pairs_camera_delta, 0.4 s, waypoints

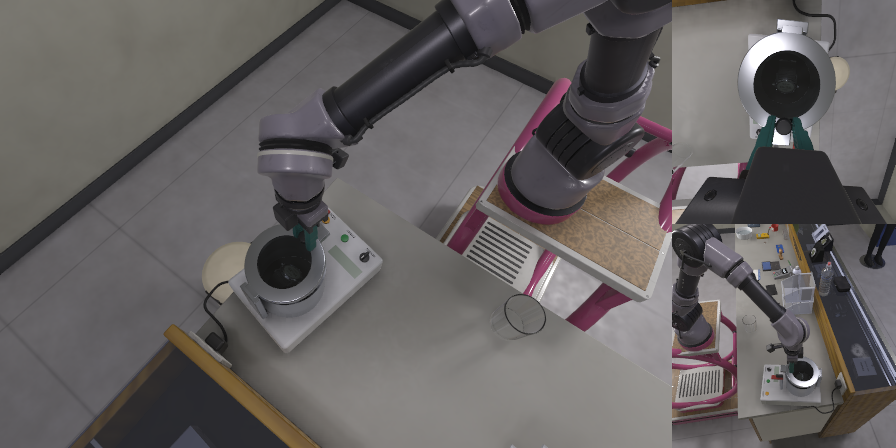R -56 24 677, -3 47 88, -68 -66 33, 24. Camera 823, 3 -47 -88

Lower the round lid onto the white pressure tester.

position x=+4 y=+5 z=+15 rotation rx=+0.1 ry=+0.3 rz=-0.2 grip=-5
